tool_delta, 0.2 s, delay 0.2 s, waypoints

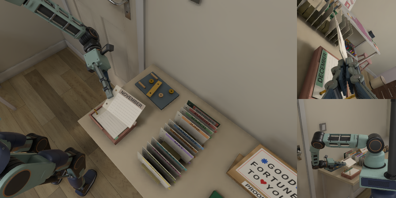R -144 555 357, 39 24 -89, -28 -89 -36, 2. Base. Camera 676, 1 86 52, 100 -2 0

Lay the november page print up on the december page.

R479504496493496483498 B500500500
